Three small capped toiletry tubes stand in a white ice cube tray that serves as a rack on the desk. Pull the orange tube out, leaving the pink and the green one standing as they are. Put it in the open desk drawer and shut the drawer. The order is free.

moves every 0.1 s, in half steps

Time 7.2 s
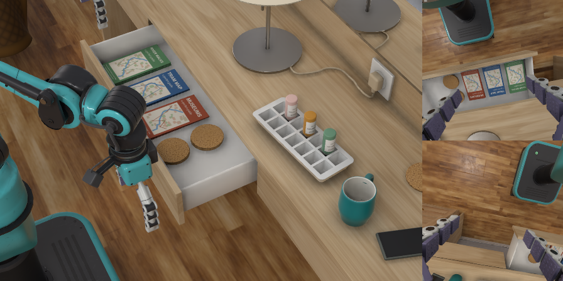C548 R452769454500600500454500589116e356680490 L413773609500600500454500589116e321679564

R497496501 L497498501
R508500511501500498500
R524502524503500495500
R548508546506498488500
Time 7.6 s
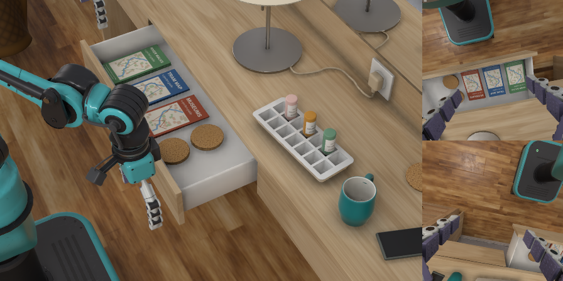C548 R455770456502600501454500589116e356680489 L413773609500600500454500589116e322679564

R569512566512498477494
R582516581518496469500
R590516588521496464477 L498496499
R592516591522496462500
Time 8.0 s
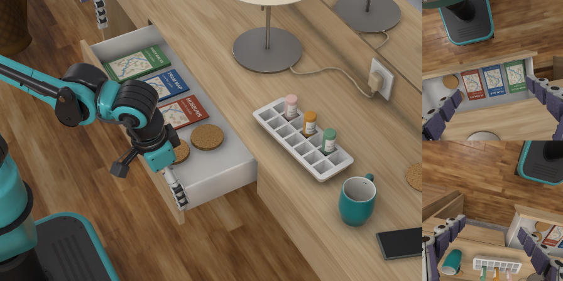C548 R469773470518598511452499588094e359679488 L413773609500600500454500589116e322679564

R596516593523496460476
R596518593523496460500
R595518590523496460477
R595518590523496460500
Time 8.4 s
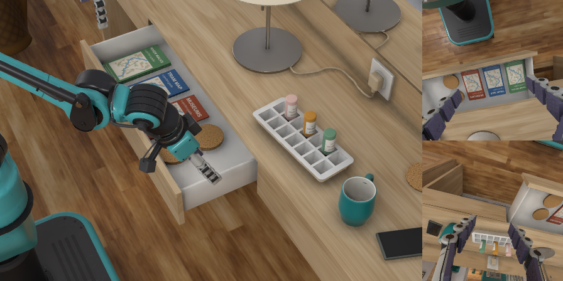C548 R483777484536591523450498586066e365679486 L413772609500600500454500589116e321679564

R595518590523496460483
R595518590523496460500
R593518589522496462500
R593520589522496462500
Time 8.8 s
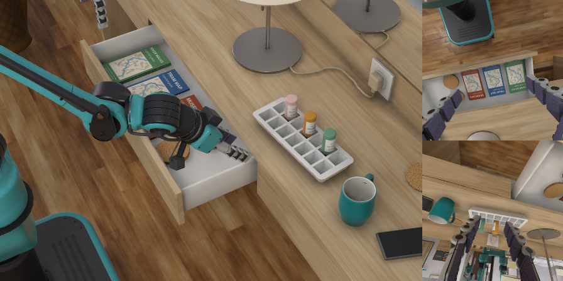C548 R502781502556575536447498585049e377680485 L413772609500600500454500589116e321679564

R593520589522496462500
R593522589522496462500
R593524589522496462500
R592526587522496462500
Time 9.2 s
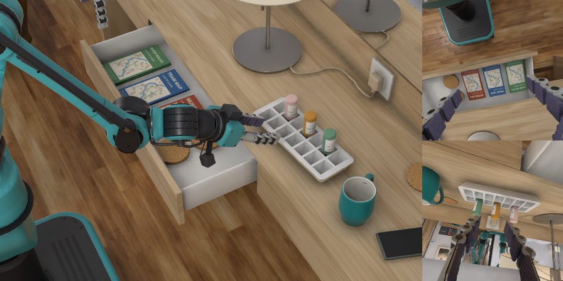C548 R518786518569555547445499583049e395685487 L413772609500600500454500589116e321679564

R590526583521498464500
R579526573516498470500
R564524558511498479500
R542518540
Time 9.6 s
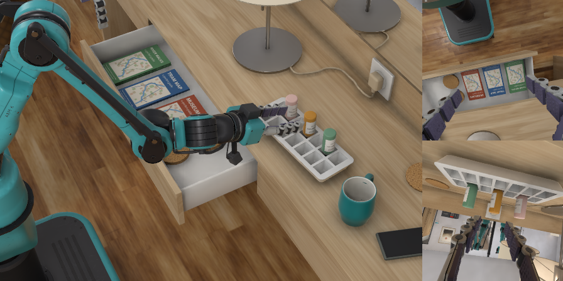C548 R531791531576539552444500583049e414694491 L413772609500600500454500589116e321679564

R521508520503500495500
hold
hold
hold
hold
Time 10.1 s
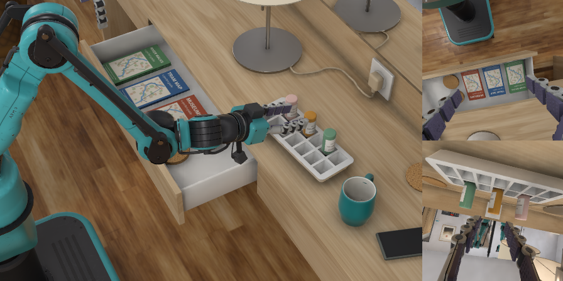C548 R533792532577537552444500583049e418697492 L413772609500600500454500589116e321679564

hold
hold
R498494499
R498492499
hold
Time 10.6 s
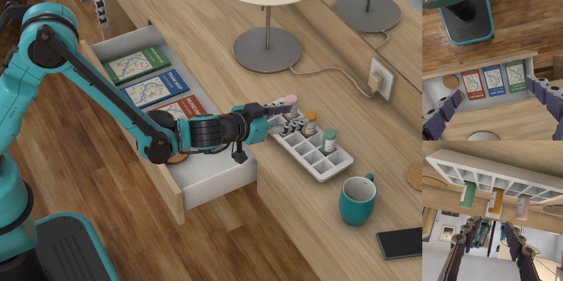C548 R533791532577538552444500583049e417697492 L413772609500600500454500589116e321679564

hold
hold
R508510506
R518526514
R531542523
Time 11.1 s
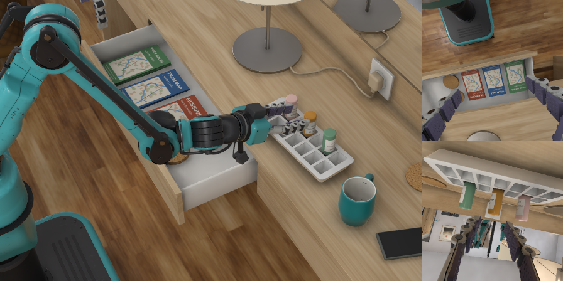C548 R534793533577537552444500583049e419698493 L413772609500600500454500589116e321679564

R536550526
R536546526
R531536523
R523526517
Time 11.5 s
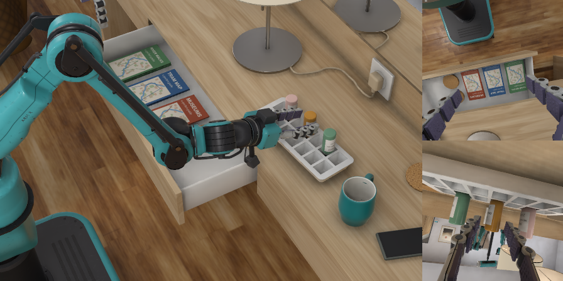C548 R541802538577537552444500583049e427706495 L413772609500600500454500589116e321679564

R518518514
hold
hold
R500498500
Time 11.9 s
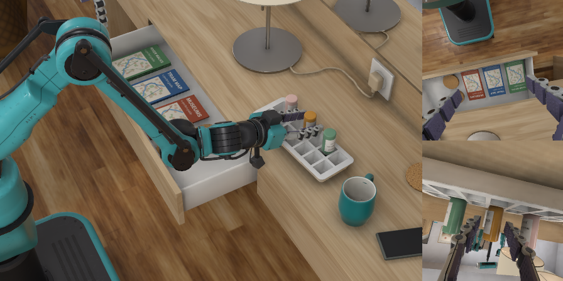C548 R543804540577537552444500583049e430708496 L413772609500600500454500589116e321679564

R498496499500500500475
hold
hold
hold
hold
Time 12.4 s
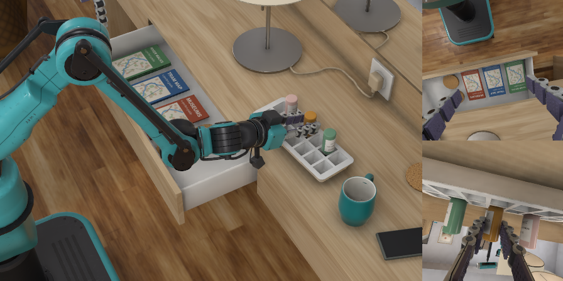C548 R543804539577538552444500583028e430708496 L413772609500600500454500589116e321679564

hold
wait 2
R497484501
R497468501
R497448501
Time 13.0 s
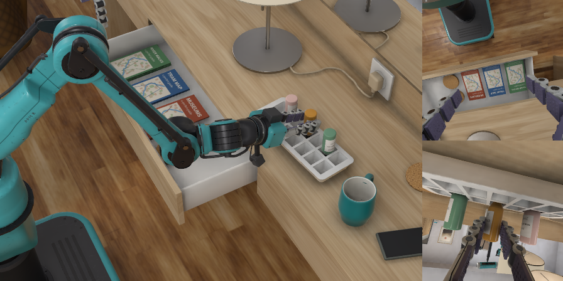C548 R543802539576538552444500583028e429707496 L413772609500600500454500589116e321679564

R498432499
R498428499
R498436499
R497456501
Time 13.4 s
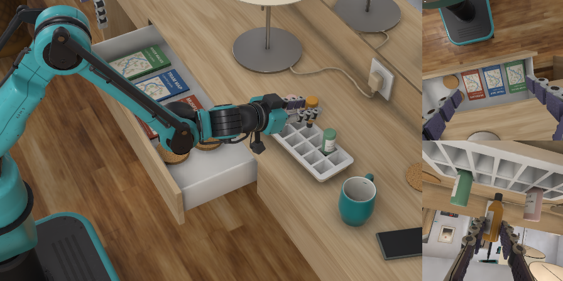C548 R543791539576538552444500583028e422701495 L413772609500600500454500589116e321679564

hold
hold
hold
hold
R478494495498500504500
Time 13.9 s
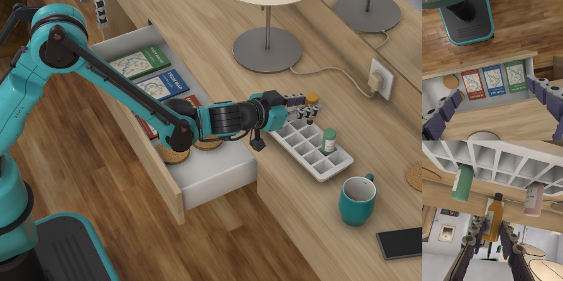C548 R543789540577538552444500583028e421699495 L413772609500600500454500589116e321679564

R455494492495500509500
R436492489490500519500
R428490487482502529500
R426490486479502536500
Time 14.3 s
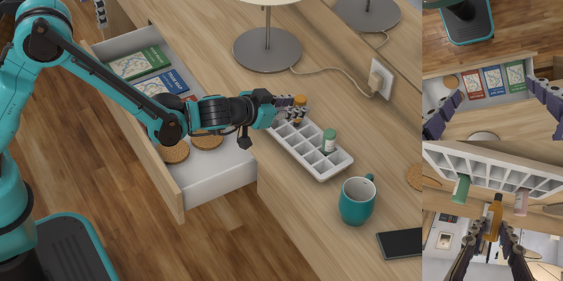C548 R534789538573547550444499583028e413694494 L413772609500600500454500589116e321679564

R423490487477502540500
R423492487477502540500
R423492487477504540500
R423496487477504540500
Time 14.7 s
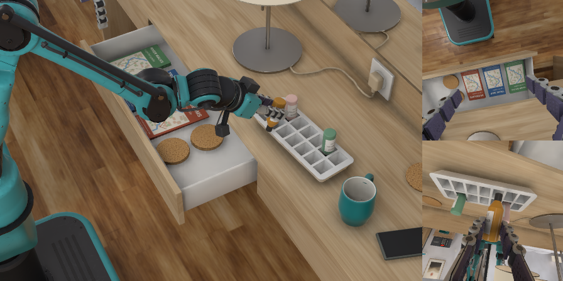C548 R521788535559570540445498584028e400687493 L413772609500600500454500589116e321679564

R421500491477504540500
R422504493477502540500
R423508496477502540500
R426512500477502540500
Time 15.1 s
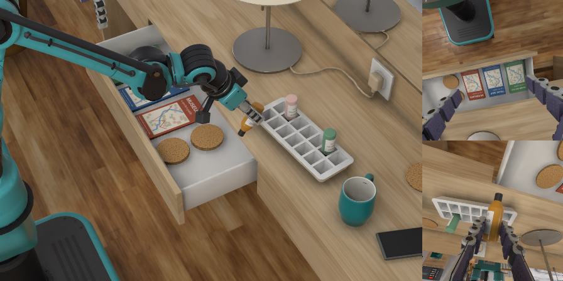C548 R510789533544585530447498585028e394684494 L413772609500600500454500589116e321679564

R427518502477502540500
R427524505477502540500
R428528508478502543500
R432532509478504543500
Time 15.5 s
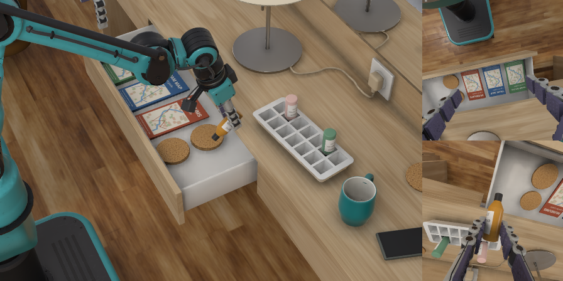C548 R496793533521597514449498586028e394685496 L413772609500600500454500589116e321679564

R434534510478504543500
R438542510477502540500
R441548510477502540500
R448556509479502541500
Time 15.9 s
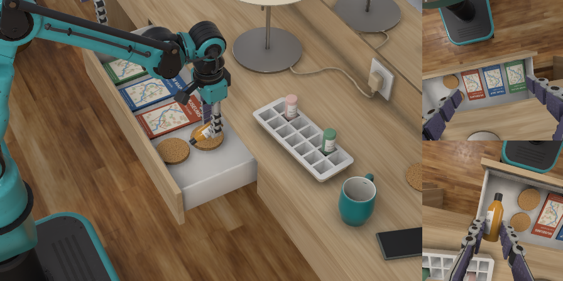C548 R485800535498600500452499588028e401688501 L413772609500600500454500589116e321679564

R457562509478502543500
R464572508478502543500
R471580508480502539500
R479598505485502528500
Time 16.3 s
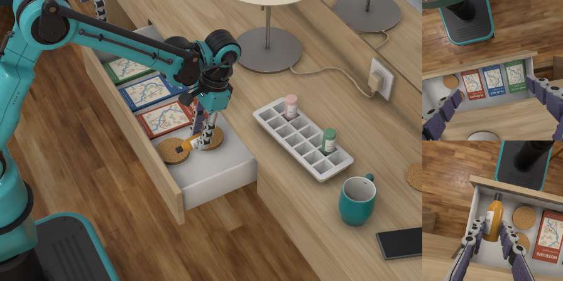C548 R478812536474596486454500589028e415698509 L413772609500600500454500589116e321679564

R485616503492500516500
R490626502
R495624502
R497606501
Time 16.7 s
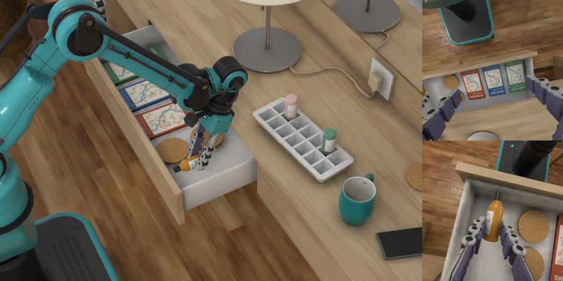C548 R477833536467593482454501589028e426711515 L413772609500600500454500589116e321679564

R500584500
R498552499
R498526499500500500520
hold
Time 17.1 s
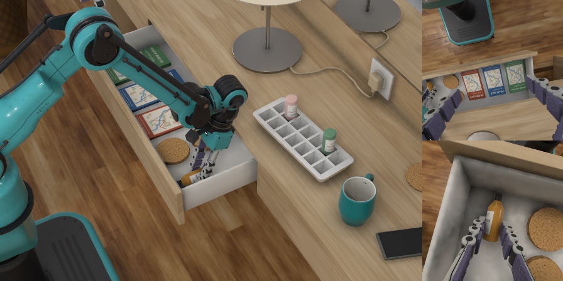C548 R477845536467593482454500589028e432718517 L413772609500600500454500589116e321679564

hold
hold
hold
hold
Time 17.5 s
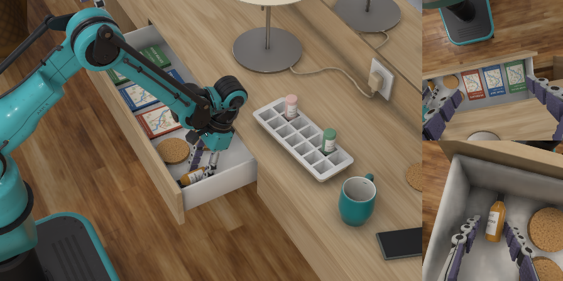C548 R476845536467593482454500589048e432719517 L413772609500600500454500589116e321679564

hold
hold
R498474499
R496448498
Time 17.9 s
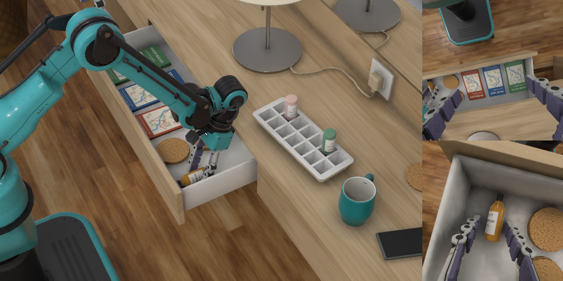C548 R477845536467593482454500589048e431718517 L413773609500600500454500589116e321679564

R495416497501500498500
R490394497503500495500
R478382502506500489500
R463382510508500484500
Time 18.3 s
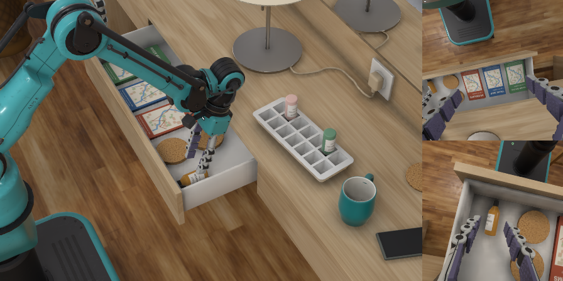C548 R476831536469593483454500589048e423706513 L413773609500600500454500589116e321679564

R438402524511500479500
R413430538512500477500
R394460548512500477500
R385482552512500477500
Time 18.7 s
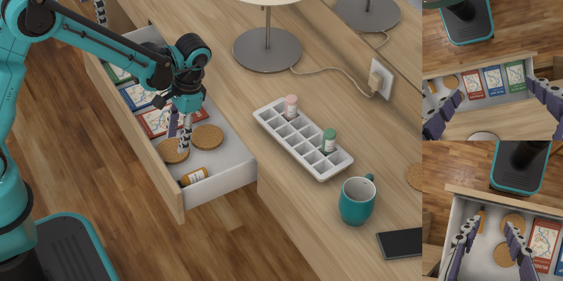C548 R462815541482598490453500589048e404691508 L413772609500600500454500589116e321679564

R383492556512500477500
R381498555512500477500
R383506556512500477500
R389520553514500478500
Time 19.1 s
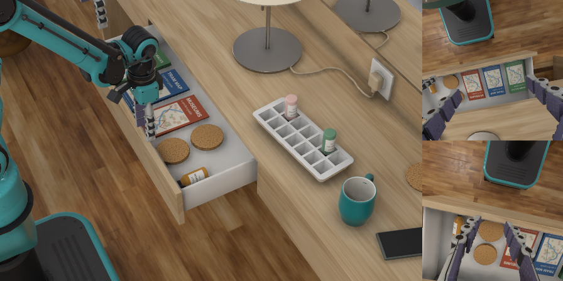C548 R445815549495600496453501588048e388684506 L413772609500600500454500589116e321679564

R414550543511500483500
R445578532508500489500
R475586518
R493574510
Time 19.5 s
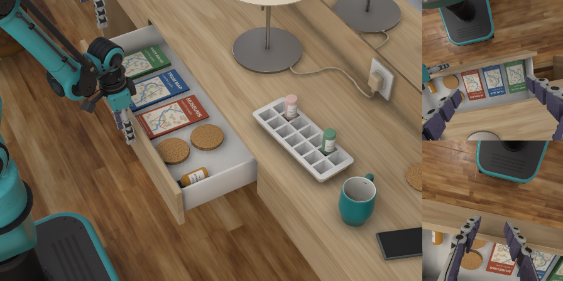C548 R430827557505600502454501589048e389687513 L413772609500600500454500589116e321679564

R499546502
hold
hold
hold
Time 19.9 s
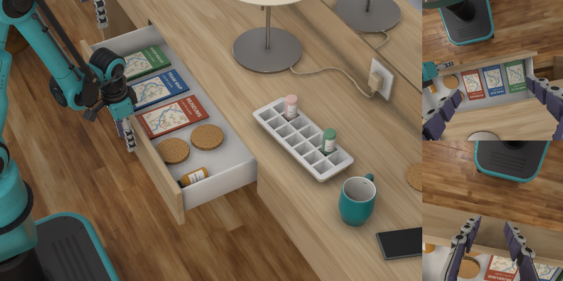C548 R430833557505600502454500589048e394690519 L413772609500600500454500589116e321679564

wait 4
R500498500
hold
hold
hold
R510498503
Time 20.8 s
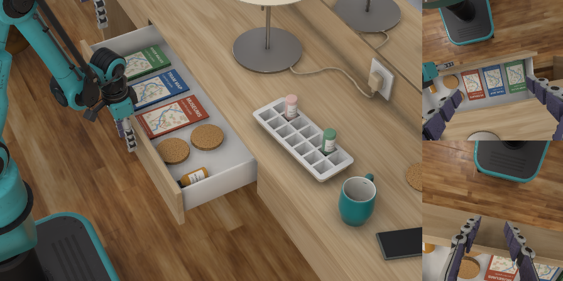C548 R430833557505600502454500589048e394691519 L413772609500600500454500589116e321679564

R522498509
R540498519501500498500
R556498527504500493500
R577498538508500484500
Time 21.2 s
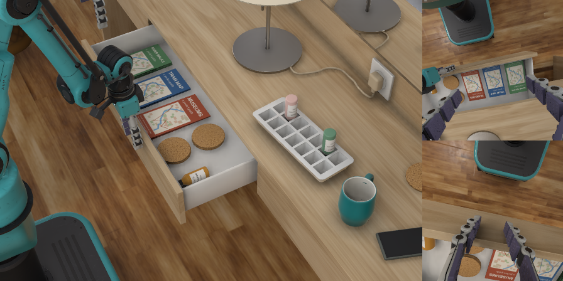C548 R435833559505600502454500589048e396692520 L412772609500600500454500589116e321679564

R599498547512500477500
R610500553515500472500
R614500555517500468500
R614500555518500466500 L498498499
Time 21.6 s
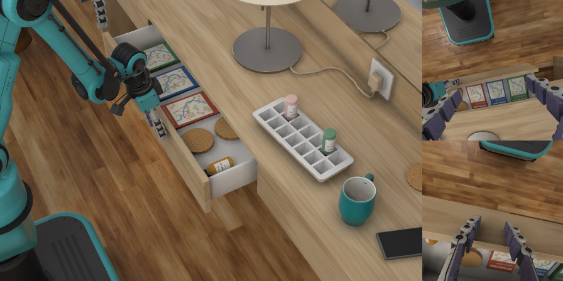C548 R451833568518598509454500589048e400695522 L413772609500600500454500589116e322679564

R614500555518500466500
R608500552516500470500
R601500548515500472500
R586498543511500479500
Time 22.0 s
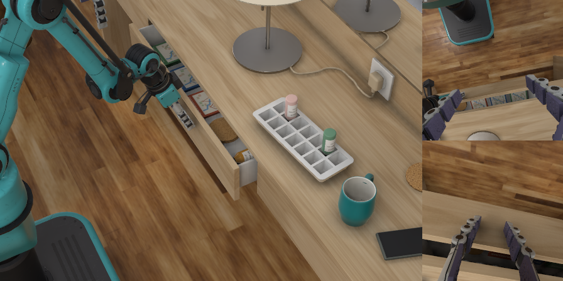C548 R469834577534593518454500589048e406700526 L412773609500600500454500589116e321679564

R570498534508500484500
R556496527506500489500
R543496520
R538496518
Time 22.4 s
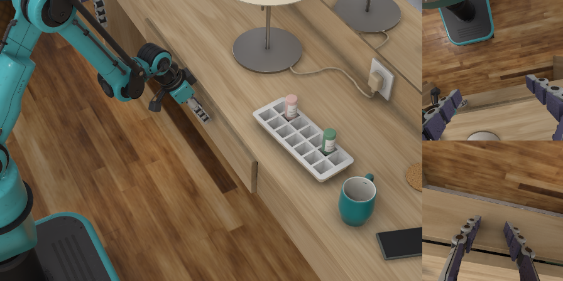C548 R478834582539590520454500589048e409703528 L412773609500600500454500589116e321679564

R535496516
R526496511
R516496508
hold
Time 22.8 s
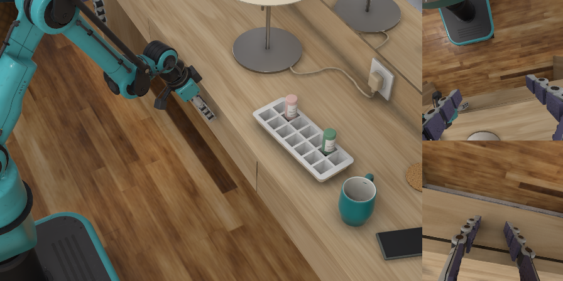C548 R481834583538590520454500589048e410704528 L412772609500600500454500589116e321679564

hold
R496490498
R477482488503500495522
R448466475499500502500
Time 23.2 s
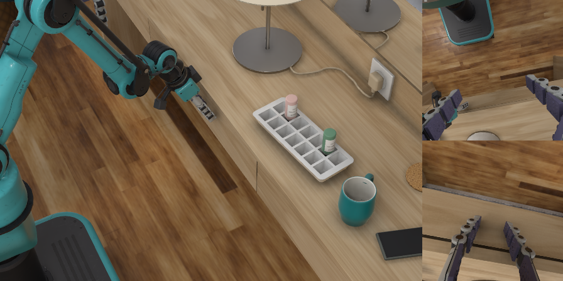C548 R480834583539590520454500589048e409703528 L413773609500600500454500589116e322679564

R419452460494500511540
R410440455490500519540
R414432457489500526540 L497496496
R428436465490500524540
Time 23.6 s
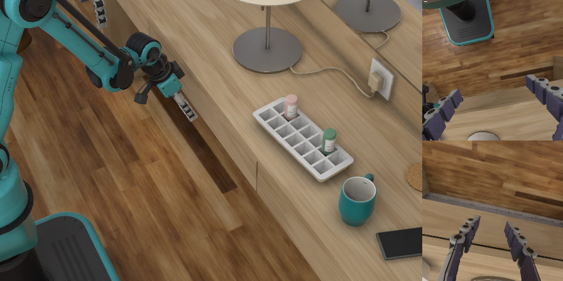C548 R467825576531594516454500589060e400693520 L412773609500600500454500589116e321679564

R447446472492500516540
R468466483495500509533
hold
hold
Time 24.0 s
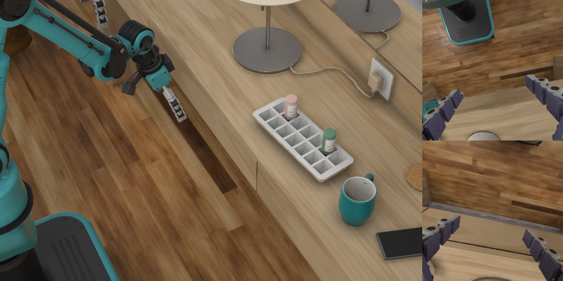C548 R460818572524596512454500589116e393689514 L413773609500600500454500589116e321679564

hold
hold
R498496499
hold
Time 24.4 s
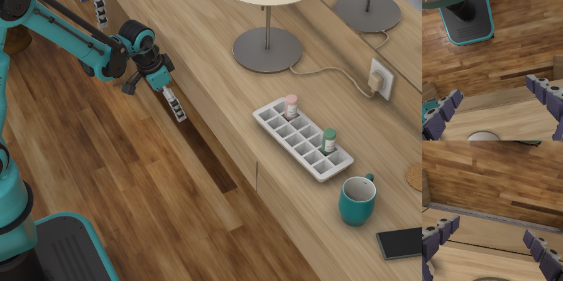C548 R460818572524596512454500589116e393689514 L413773609500600500454500589116e321679564

hold
hold
hold
hold
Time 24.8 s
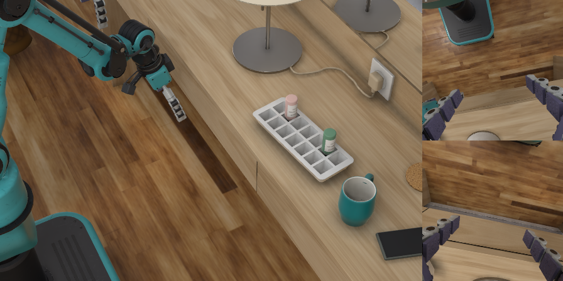C548 R460818572524596512454500589116e393689514 L413773609500600500454500589116e321679564

done
